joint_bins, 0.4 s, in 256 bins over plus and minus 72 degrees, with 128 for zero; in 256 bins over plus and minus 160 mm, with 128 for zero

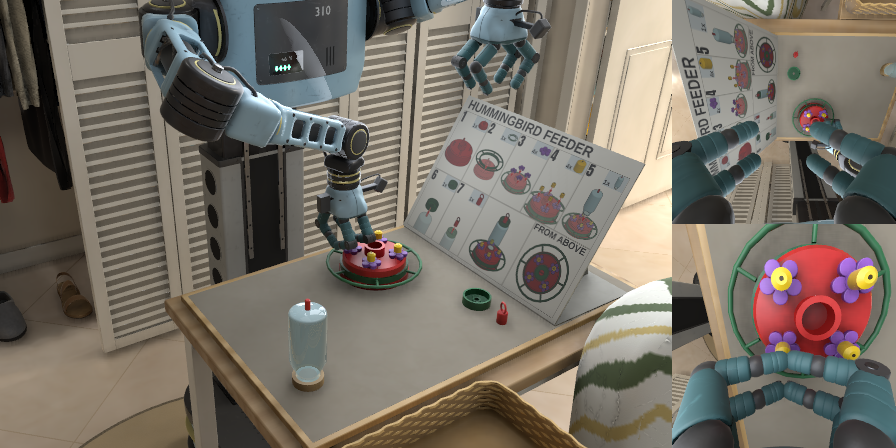R joints 85 18 -118 119 -110 66 -73, 290 -20 61, 1 2 -100, 100 -1 1, 0, tips 19 -3 103, 19 8 104, -19 6 109, -19 -6 109. L joints 119 42 -98 100 -67 98 -31, 445 156 378, 0 0 -100, 0 -100 0, 45, tips 19 31 115, 19 -31 115, -19 -31 115, -19 31 115. Torso joints 727. Base. Camera 1225 -672 711, -73 50 -46, 55 83 1

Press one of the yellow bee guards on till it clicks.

134 131 134 129 137 131 121 0 128 128 128 128 128 128 128 128 128 128 128 128 128 128 128 129 128 128 129 104 128 128 128 128 128 128 128 128 128 128 128 128 128 128 128 128
